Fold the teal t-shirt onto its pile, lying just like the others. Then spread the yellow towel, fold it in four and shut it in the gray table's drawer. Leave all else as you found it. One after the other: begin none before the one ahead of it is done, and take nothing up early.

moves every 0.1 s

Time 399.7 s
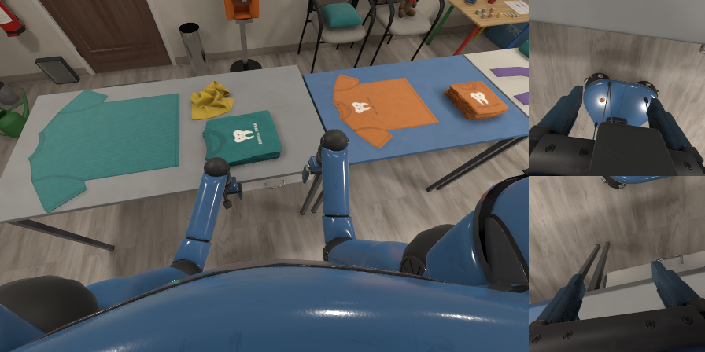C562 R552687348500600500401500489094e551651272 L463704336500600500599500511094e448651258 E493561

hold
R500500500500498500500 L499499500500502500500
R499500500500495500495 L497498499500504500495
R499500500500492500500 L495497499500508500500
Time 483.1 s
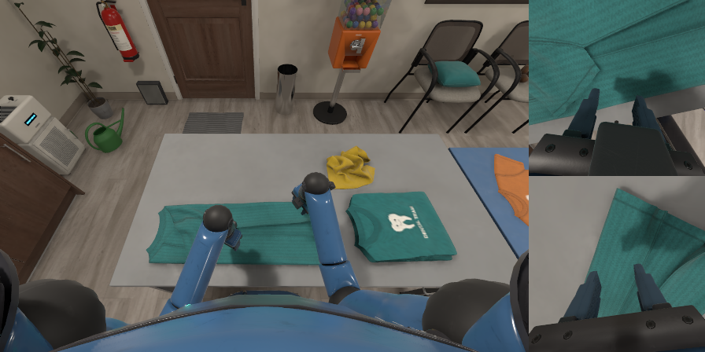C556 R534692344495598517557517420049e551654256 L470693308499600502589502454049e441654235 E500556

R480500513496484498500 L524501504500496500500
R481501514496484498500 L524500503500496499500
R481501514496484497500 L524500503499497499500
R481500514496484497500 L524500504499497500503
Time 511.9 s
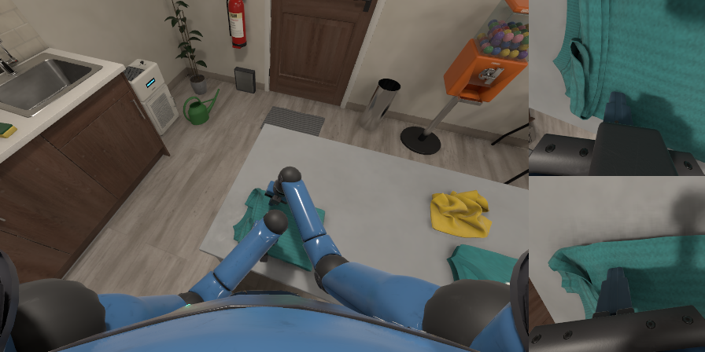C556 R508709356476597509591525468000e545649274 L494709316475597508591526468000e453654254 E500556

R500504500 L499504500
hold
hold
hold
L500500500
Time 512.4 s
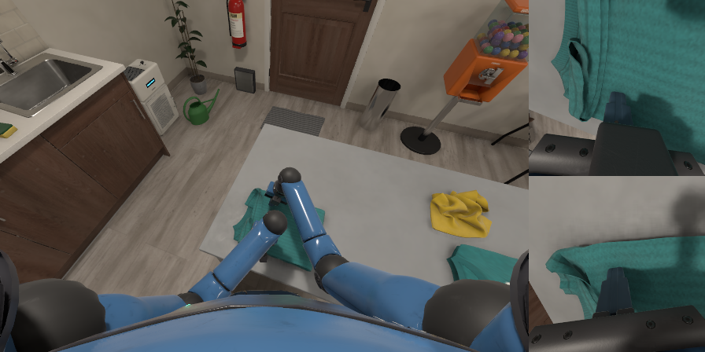C556 R508710356476597509591525468000e544649275 L493710316476597508591526468000e452654254 E500556

R499500500
R498500501 L498500500
R496500501 L496500501
R494500502 L494500502
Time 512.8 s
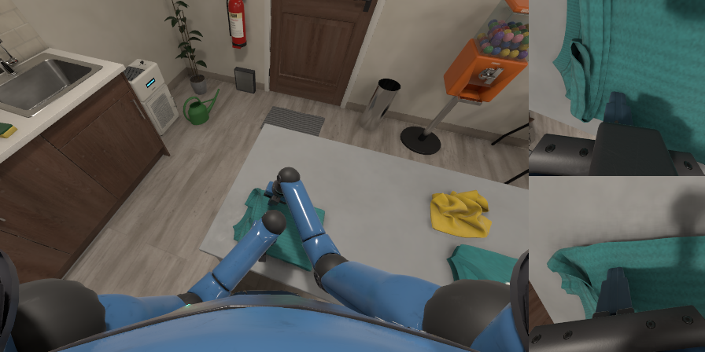C556 R506710357476597509591525468000e544649275 L492710317476597508591526468000e452654253 E500556

R492500503 L493500502
R491500503 L491500503
R490500503 L490500504
R490499504 L490500504
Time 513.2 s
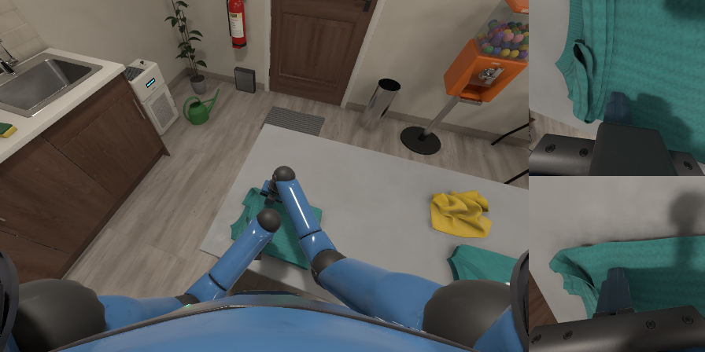C556 R503710358476597509591525468000e542648277 L488710318476597508591526468000e451654252 E500556

R490499503 L490499503
R490500503500500501500 L490499503
R490500504 L490500503
R490500504 L490500503
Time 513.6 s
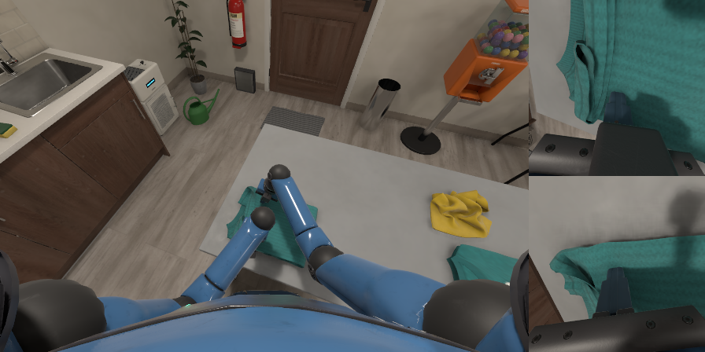C556 R498710360475597509591526468000e540647280 L484710320476597508591526468000e449654251 E500556

R490500503 L490500503
R491500502 L491500503
R492499502 L492500503
R494499502 L494500502
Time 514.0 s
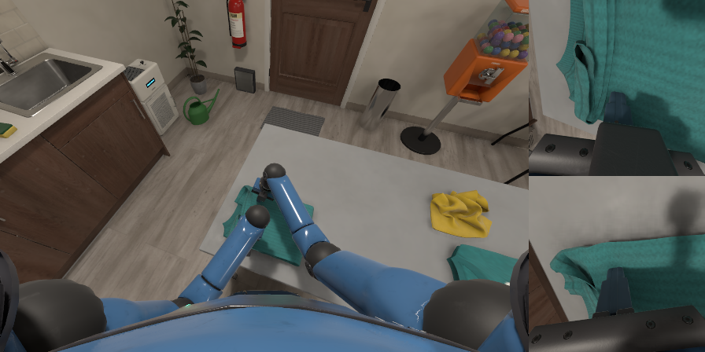C556 R494710361475597509591526468000e539645282 L480710321476597508591526468000e449654251 E500556

R496500502 L496500502
L497500501
hold
hold
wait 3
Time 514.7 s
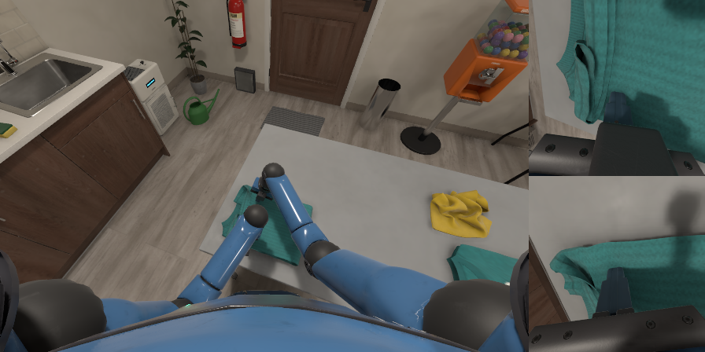C556 R494710361475597509591526468000e538645282 L479710321476597508591526468000e448654250 E500556

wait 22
R500500500500500499500 L501500500500500499500
R500501500499500497500 L501500500499500497500
R500501500499500496500 L501500500499500496500
R501500499498500495500 L501501499499500495500
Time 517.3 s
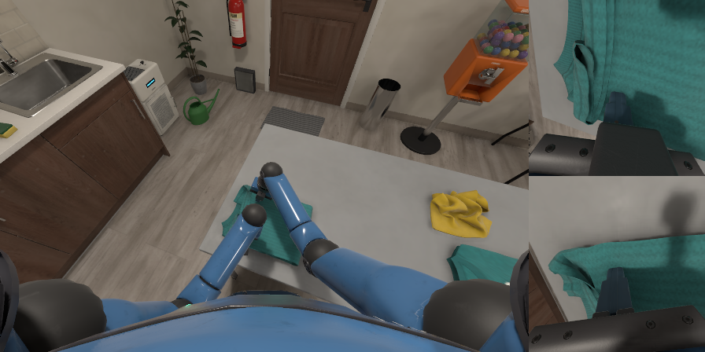C556 R494710361479597508592522468000e537644283 L480710321479598507592522468000e448654250 E500556

R502501499498500494500 L502501499498500494500
R501501499498500494500 L502501499498500494500
R501501499498500494500 L502501499498500494500
R502501499498500494500 L502501499498500494500
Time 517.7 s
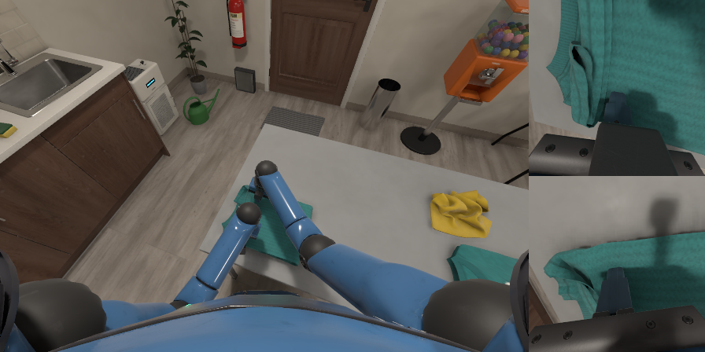C556 R494710361488599505594513467000e534643286 L481710321488599505594513467000e447654249 E500556

R501502500498500495500 L502502500498500495500
R501502500499500496500 L501502500499500497500
R501502499 L501502500499500498500
R501502500 L500502499
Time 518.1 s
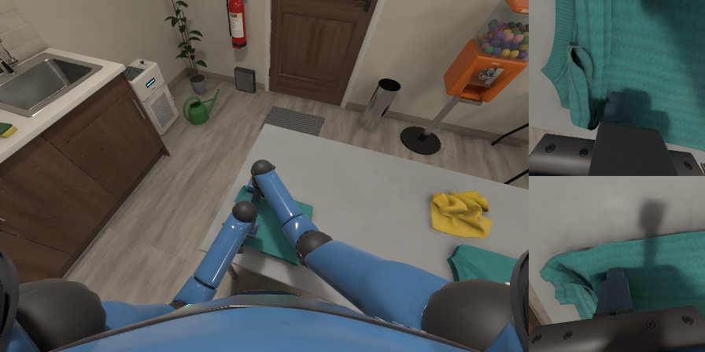C556 R495711361494600503594507467000e533641288 L481711321494600502594507467000e447654249 E500556

hold
hold
hold
L500501500
R499501500499500500510 L499501500500500500510
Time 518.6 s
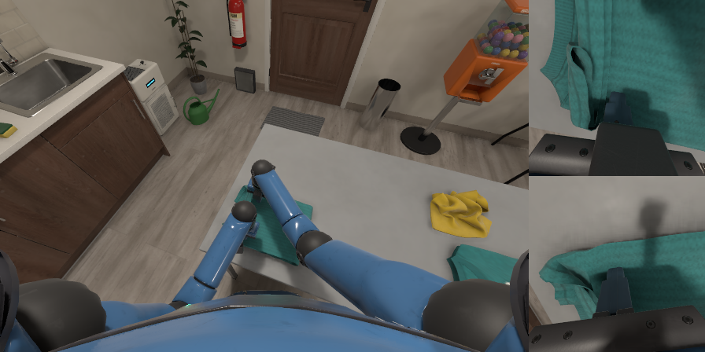C556 R495711361494600503594507467000e533641288 L481711321494600502594507467000e447654249 E500556

R497501501 L497501501
R496501502500500500519 L495501502500500500519
R495500502 L494501502
R495501501500500500516 L495500501500500501517
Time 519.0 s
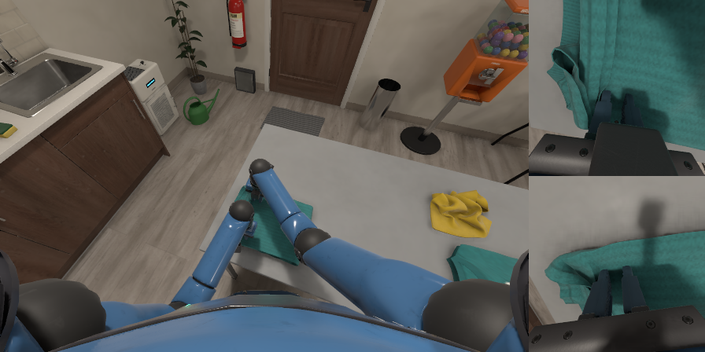C556 R493711362494600502594507467025e532640289 L479711322494600503594507467025e447654249 E500556

R495501501 L495501501
R495501502500500500510 L495501502500500500510
R494501502 L494501502
R494501502500500500510 L495501501500500500510
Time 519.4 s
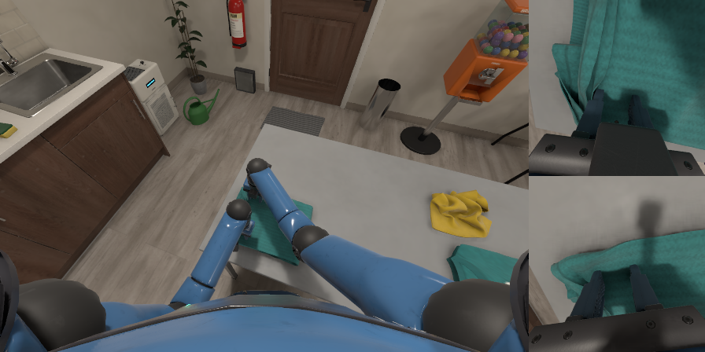C556 R490711363494600502594507467044e530639291 L477711322494600503594507467044e446654249 E500556

R494501502 L495501502
R495501502500500500509 L494501502500500501510
R495501502 L494501502
R495501502500500501510 L495501501500500500509
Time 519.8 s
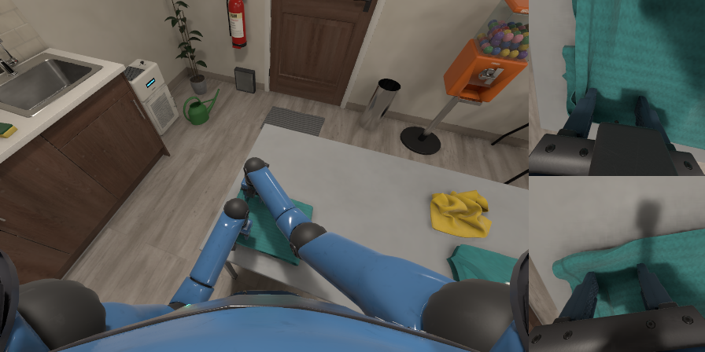C556 R488711363494600502594506467062e528637292 L475711323494600503594507467063e446654248 E500556

R494500502 L495501502
R495501501500500500509 L495501502500500501510
R494501502 L494500502
R495501502500500501510 L494500502500500500510
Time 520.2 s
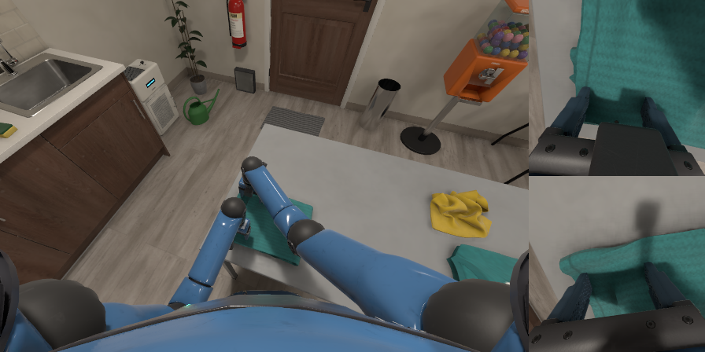C556 R486710364494600502594506467081e527636294 L472710324494600503594507467082e446654248 E500556

R494500502 L494501502
R495501502500500500509 L495501502500500501509
R494501502 L495500502
R496501501 L496500501
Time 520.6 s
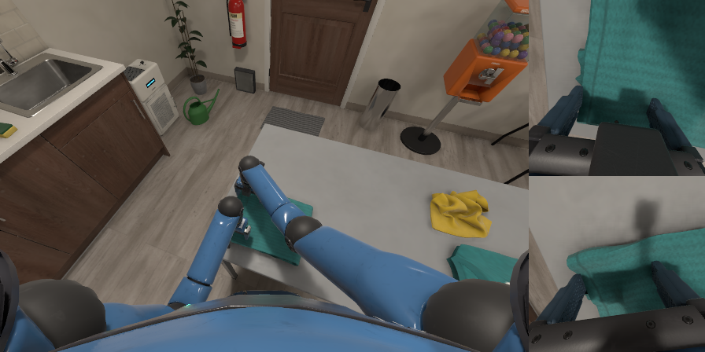C556 R484710365495600502594506467094e525634295 L470710325494600502594506467094e446654248 E500556

L497501501
hold
hold
hold
R501496500500502500497 L499496500500502500497
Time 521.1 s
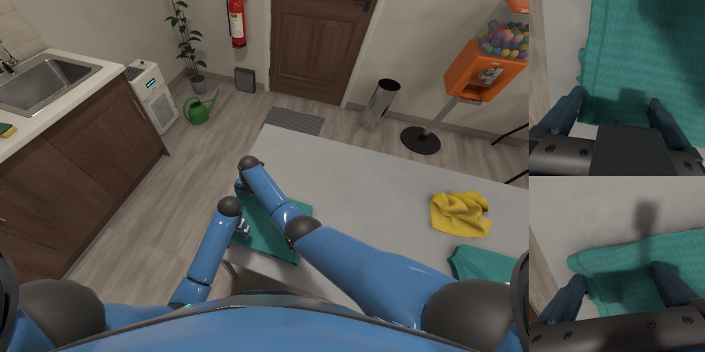C556 R484710365495600502594506466094e525634296 L470710325494600502594506467094e446654248 E500556

R504490498500504499500 L499490500499504499500
R507484496499506498500 L500484500499506498500
R510480495499508497495 L501480500499508497495
R514480493499510497500 L501480501499510497500
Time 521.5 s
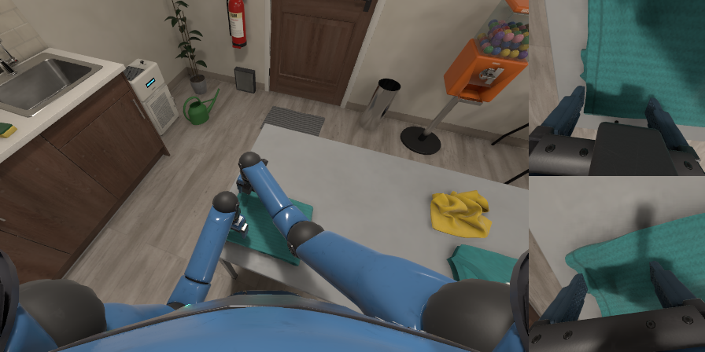C556 R488703363498600501590502456089e527636293 L470703325498600501590502457089e446654248 E500556

R518483490499512498500 L501483503499512497500
R523490487499513499500 L502489505499513499500
R525495485499514499497 L502495506499514500497
R526497484499515500500 L502497507500515500500
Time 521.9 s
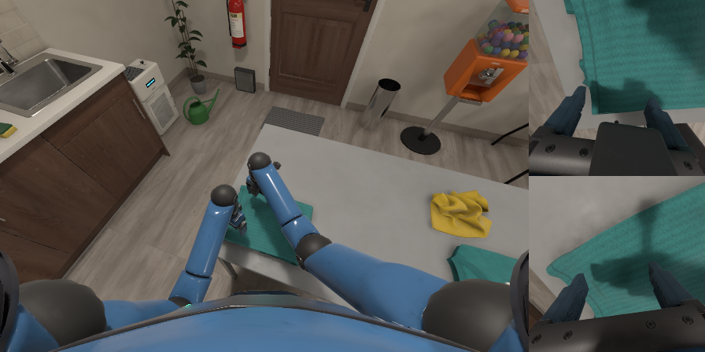C556 R498698357500600500579500439086e532642286 L471699327500600500579500439086e447654251 E500556

R527498485500515500500 L502497507500515500500
R526498485500515500500 L503497507500515500500
R526497484499515500496 L503497507500515500496
R526497484499514500500 L502497507500515500500
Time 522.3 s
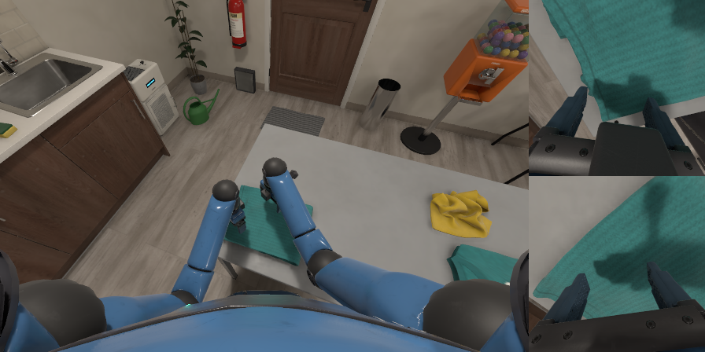C556 R510697350499600500562500422082e539648277 L472697330500600500562500422082e448654255 E500556

R527497485500514499500 L502497507500514500500
R527497485500515499500 L503497507500514500500
R524498484500515500496 L504497508500515500496
R515500482499515500500 L507499511500516500500
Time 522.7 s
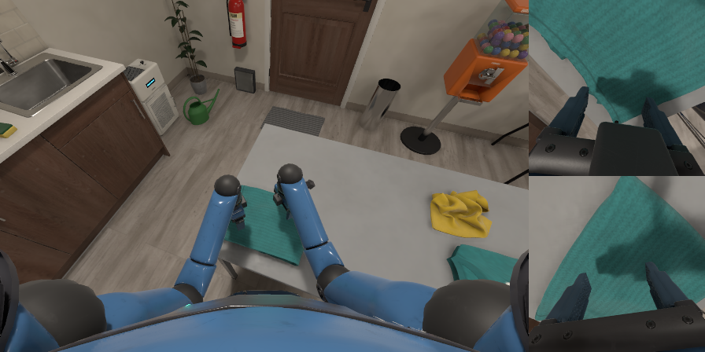C556 R521696342500600500543500410078e545651269 L473696334500600499543499410078e449653259 E500556

R506502481499516500497 L511501514500516500497
R501502481500516499500 L514502516501516500500
R499502481500516499500 L514502517501516500500
R498503480500516500500 L514502517500516500500
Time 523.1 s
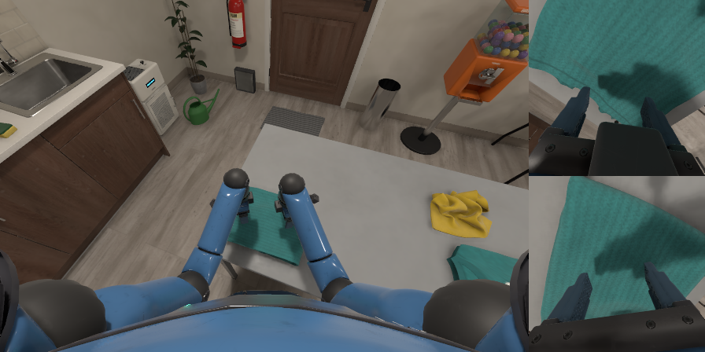C556 R521697334500600500519500402075e547653261 L480697341500600500519500402075e452652266 E500556

R499503479500517500495 L515502517500516500495
R499503480500517500500 L515502517500516500500
R499503480500516500500 L515502517500517500500
R499502480499516500500 L514502517500517500500
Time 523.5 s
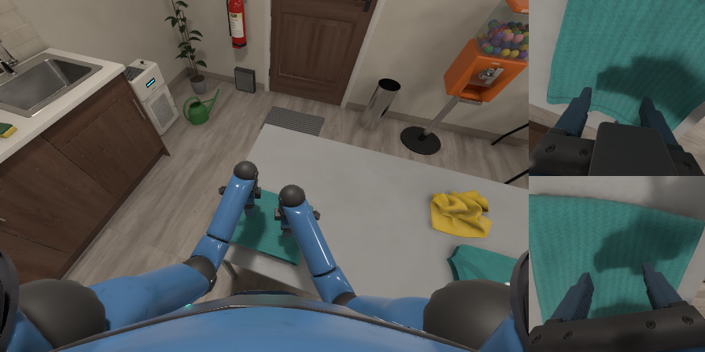C556 R520698325501600500493500400070e550654253 L486698349500600499493499400070e456649274 E500556

R499502480499516500496 L514502517501516500496
R499503482500515500500 L513502515501515499500
R499503484500513500500 L512502513500513499500
R499501487500510501500 L509501511500510500500
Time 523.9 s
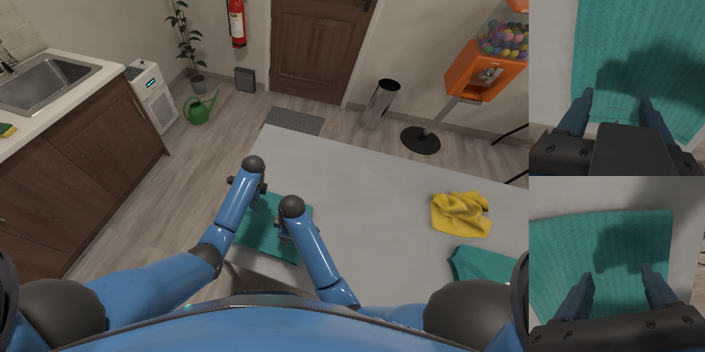C556 R520700317500600500471500404066e553654246 L492700355500600499471500404066e460646281 E500556

R499501492500507501500 L506501508500507500500
R500501496500504500500 L503501504
L501500501500501500500
hold
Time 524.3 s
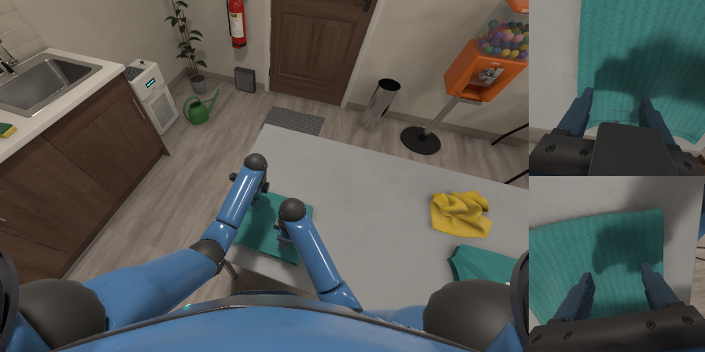C556 R520700315500600500466500406066e554654244 L493700357500600499466499406066e462645284 E500556

hold
R500502500 L500502499
R500504500 L500504499
R500506499 L500506500
R500508499 L500508500
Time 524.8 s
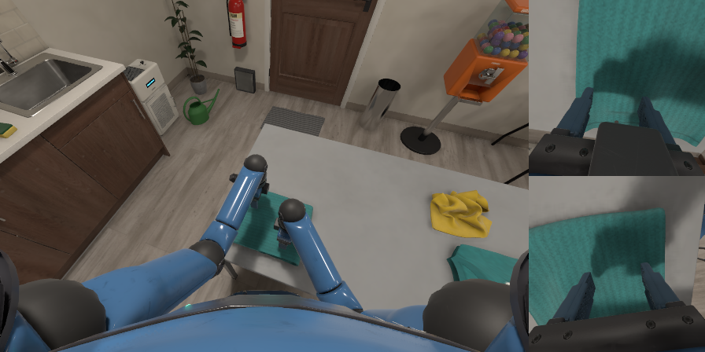C556 R520702315500600500466500406066e554654244 L493702357500600499467499406066e461645283 E500556

R500510500 L500510500
R500511500 L500511500
R500511500 L500511500
R500511500 L500511500
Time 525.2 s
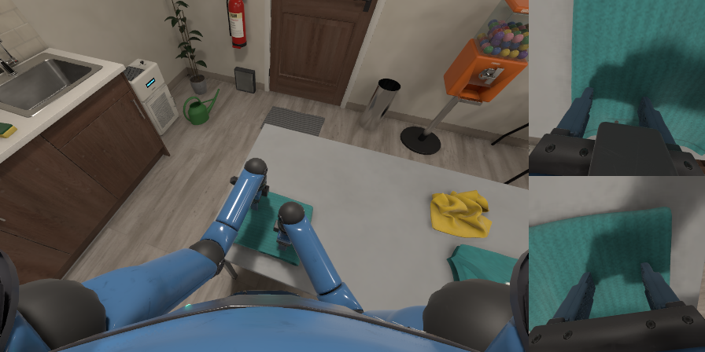C556 R520706315500600500466500406066e554654243 L493706357500600499467499406066e462645284 E500556

R500510499 L500510500
R500508500500500500497 L500508500
R500507500500500500509 L500506500501500500497
R500505500 L500505500500500500509
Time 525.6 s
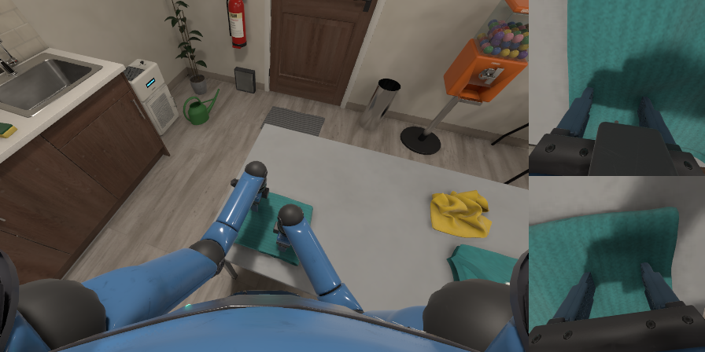C556 R520710316500600500467500406063e554654243 L493710357500600500467500406066e462645284 E500556

L500503500500500500500
hold
hold
hold
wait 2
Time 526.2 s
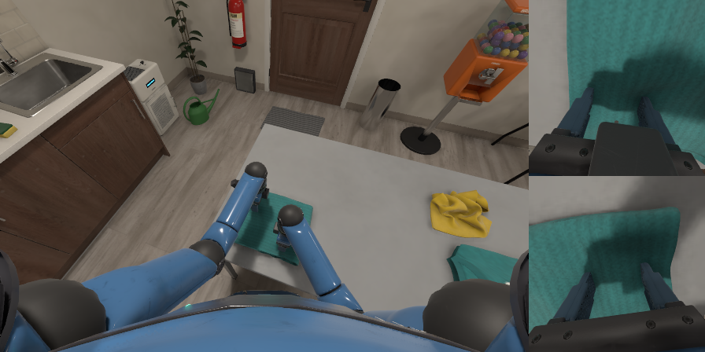C556 R520711316500600500467500406065e554654243 L493711357500600500467500406065e462645284 E500556

R502501500499498500500 L499501498500498500500
R504501501499496500500 L499501497500496500500
R507501503500495500500 L499501496500495500500
R509501504500493500500 L499501495499493500500
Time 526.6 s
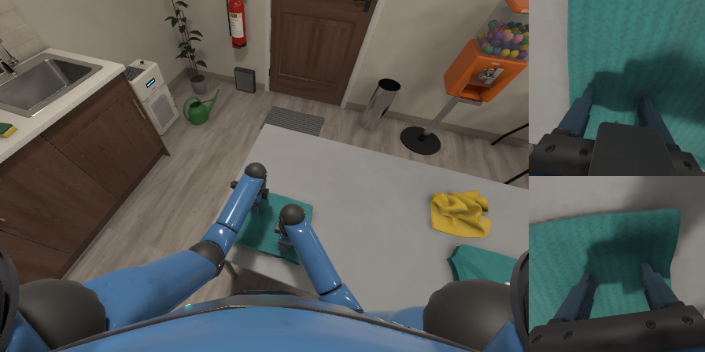C556 R521711316500600500471500404065e554654243 L493711356500600501471501404065e461645283 E500556

R511501504500491500500 L499501494499491500500
R512501504500491499500 L498501494500490500500
R512501504500490499500 L498501493500490500500
R512501505500490500500 L498501493499490501500
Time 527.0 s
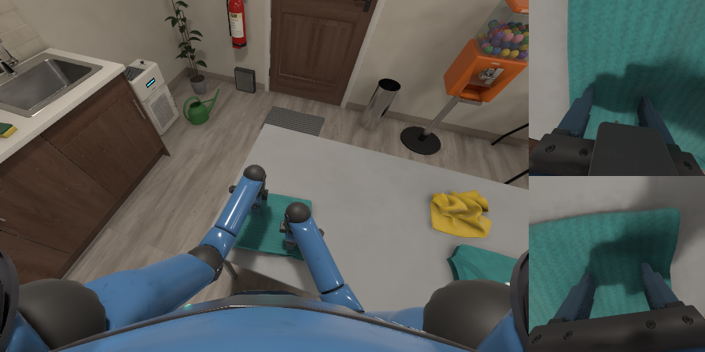C556 R526711318500600500485500401065e554654243 L492711354501600500485501401065e460647280 E500556

R511501506500490500500 L499501493499490501500
R510501506500490500500 L499501492500490500500
R510501506500490499500 L499501491500490500500
R510501506500490499500 L500501492499490500500
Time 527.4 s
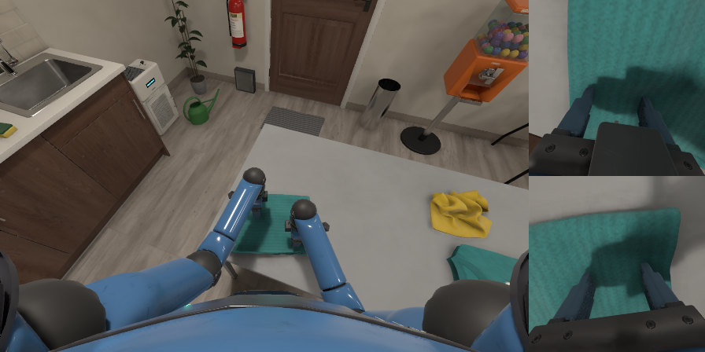C556 R530711321500600500500500400065e554654244 L492711350500600500500500400065e459648277 E500556

R510501506499490500500 L500501492499490500500
R510501506500491500500 L500501492500490500500
R509501506500490500500 L500501491500490500500
R509501506500490499500 L500501491500491500500
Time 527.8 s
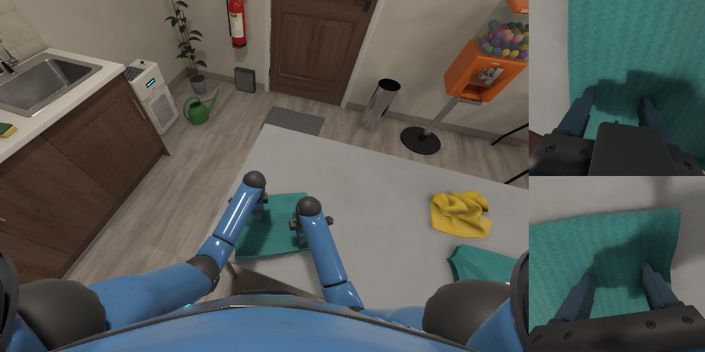C556 R534711323499600500515500401065e553654245 L492711347500600500516500401065e458649274 E500556

R508501507500490499500 L500501491499491500500
R507501507500490500500 L500501490499490500500
R507501506500490500500 L500501490499490500500
R507501506500490500500 L500501490500490500500
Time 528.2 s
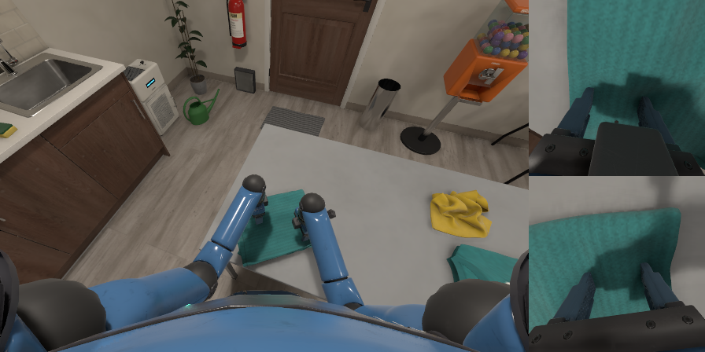C556 R537711326500600500530500405065e553654247 L492711343500600500530500405065e457650271 E500556

R506501506500491499500 L501501491500491500500
R505501506500492499500 L501501491499492500500
R504501505500494500500 L500501493499494500500
R503501503500496500500 L500501495500495500500
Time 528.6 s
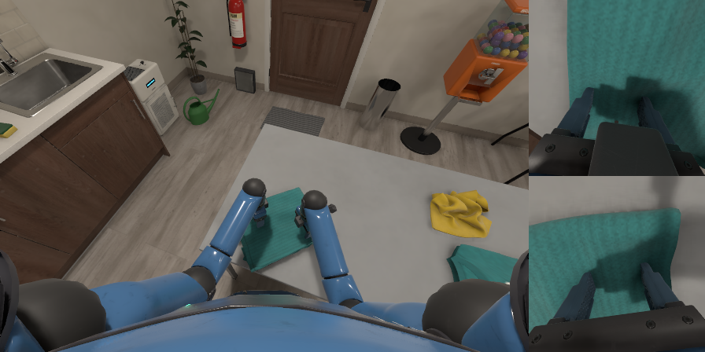C556 R540711328500600500541500409065e553654249 L492711340500600500541500409065e456651268 E500556

hold
R501501501
hold
hold
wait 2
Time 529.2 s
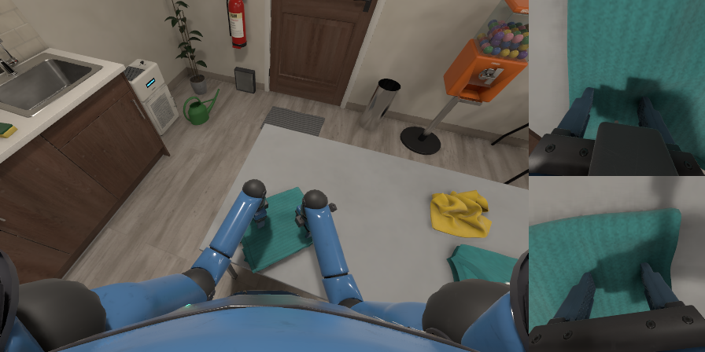C556 R540711329500600500543500410065e553654250 L492711339500600500543500410065e456651267 E500556

R501501501500498500500 L500501498499498500500
R501501502500496500500 L500501495499496500500
R502501503500494500500 L500501493500495500500
R502501504500492500500 L500501491500493500500
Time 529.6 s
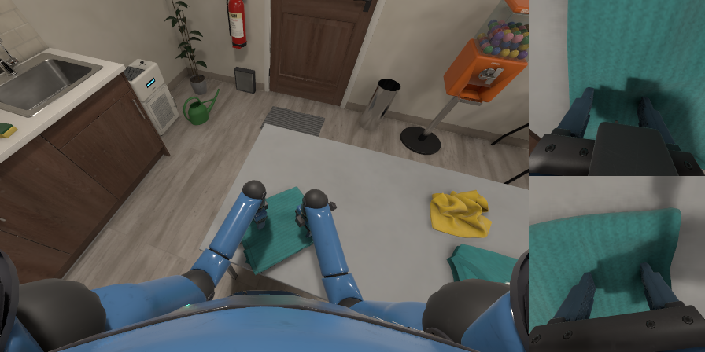C556 R540711329500600500548500412065e552654250 L492711337500600500548500412065e456652266 E500556

R502501505500491500500 L501501489500491500500
R502501506500491499500 L501501488499490500500
R502501506500490499500 L500501488499490500500
R501501506500489500500 L500501488500490500500
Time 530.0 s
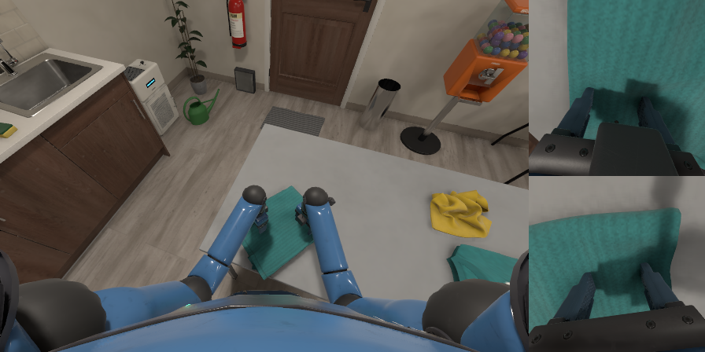C556 R541711331500600500560500420065e552654252 L492711333500600500560500420065e454653262 E500556

R500501505500490500500 L501501486500490500500
R499501504500490500500 L501500485499490500500
R497501503500490500500 L500501485499489500500
R497501502500490500500 L500501486500489500500
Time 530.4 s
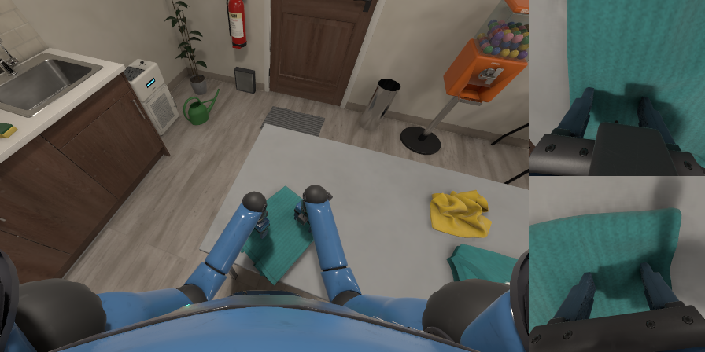C556 R541711333500600500571500430065e552654254 L492711326500600500572500430065e452654257 E500556

R497501502500489500500 L500501486500490500500
R496501502500489500500 L500501485499490500500
R496501501499490500500 L500501484499490500500
R496501500499491500500 L500501484500491500500
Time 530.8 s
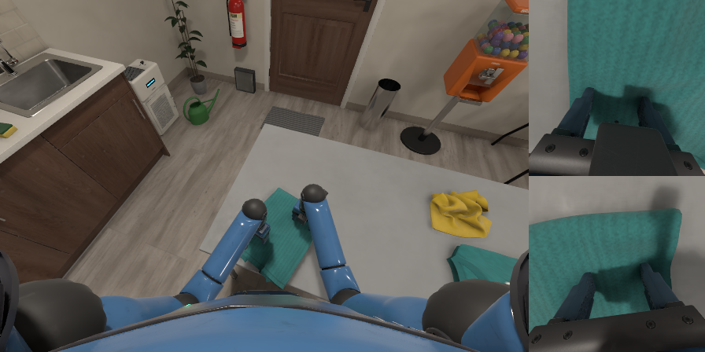C556 R539711334500600500581500442065e552654255 L492711320500600500581500442065e449654253 E500556

R495501499500491500500 L500501485500491500500
R494501498500491500500 L500501484499491500500
R494501498500492500500 L500500484499492500500
R494501497500492500500 L499501484500492500500
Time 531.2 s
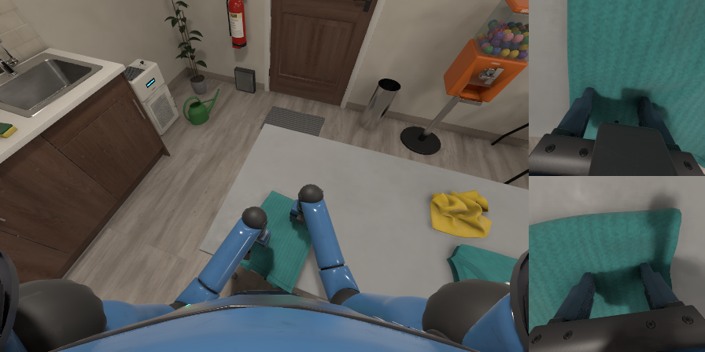C556 R537711333500600500588500453065e551654255 L493711313500600500588500453065e447654248 E500556

R494501496500492500500 L499501485500493500500
R494501494500493500500 L499501484499494500500
R494501491500495500500 L498500485499495500500
R494501489499497500500 L496501485500496500500
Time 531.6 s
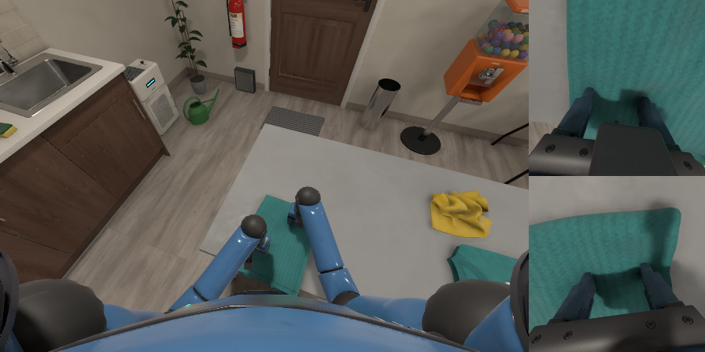C556 R534711331500600501592500462065e551654252 L492711307500600500592500462065e443654243 E500556

R494501490499497500500 L497501486500497500500
R495501491500497500500 L497501487500498500500
R496501492500498500500 L497501490500498500500
R497501494 L498500493
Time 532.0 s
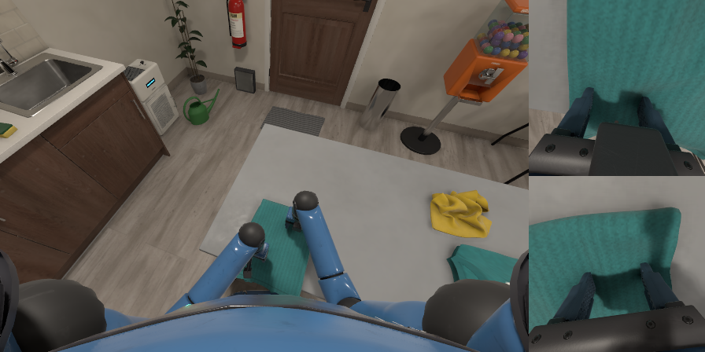C556 R532711327500600501594500465065e552654250 L491711302500600501594500465065e440654240 E500556

L499501496499499500500
hold
hold
hold
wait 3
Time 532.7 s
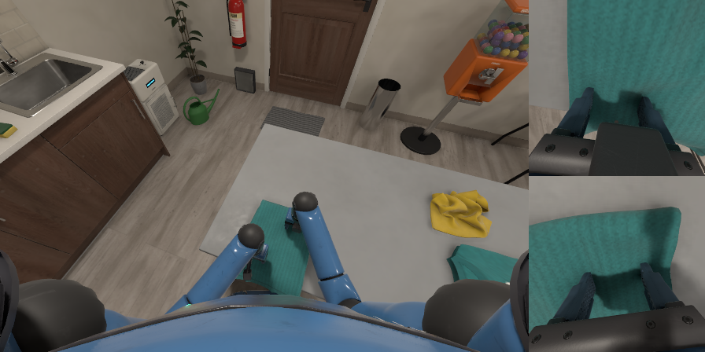C556 R532711327500600501594500465065e552654249 L490711301500600500594500466065e439654239 E500556

hold
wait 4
R500497499 L500496500500501500500
R499492499499501500503 L499491500500502500503
R499486500500502500500 L499486500500502500500
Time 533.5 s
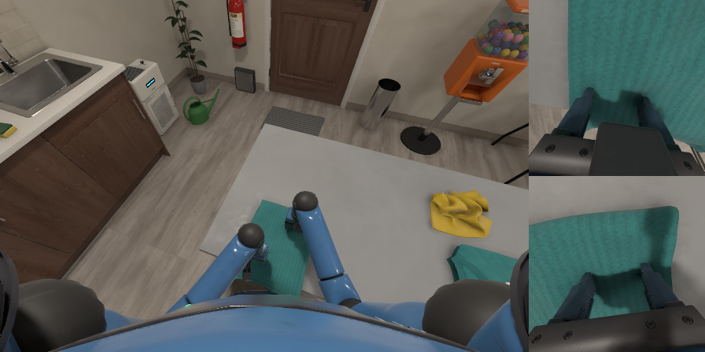C556 R532709326500600500594500465065e552654249 L490709300500600500594500465065e439654239 E500556

R500482500500503500505 L499482500500503500505
R501483494500506500500 L497482500500506500500
R502485490501510500503 L495486501501509500500
R503489485502514500500 L494490501502512500503
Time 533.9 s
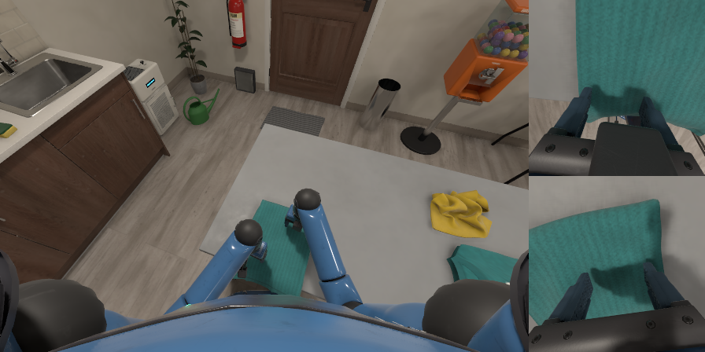C556 R532702324500600501590500456073e553654247 L489702301500600501590500456070e439654238 E500556

R503492483502516500503 L493492500502514500506
R503494482502516500500 L493493500502514500500
R504494482501516500503 L493494501502514500500
R504494482501516500500 L493493501502514500500
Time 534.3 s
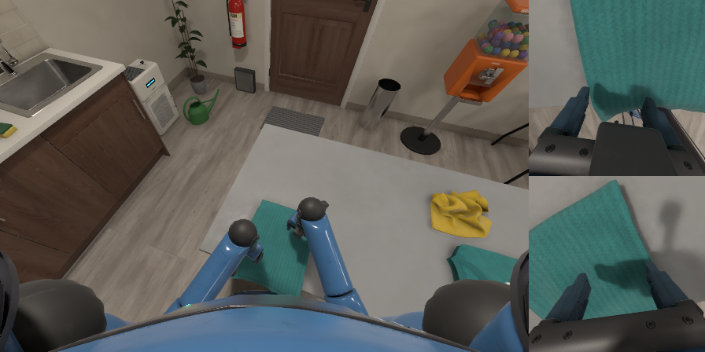C556 R534698316501600504576502435079e555654239 L486698301501600504578502438076e438654236 E500556

R504493482502516500503 L492493501502514500505
R504493482502516500500 L492493500502514500500
R504494482502515500500 L493494500502514500503
R504494483501514500500 L494494501502512500500
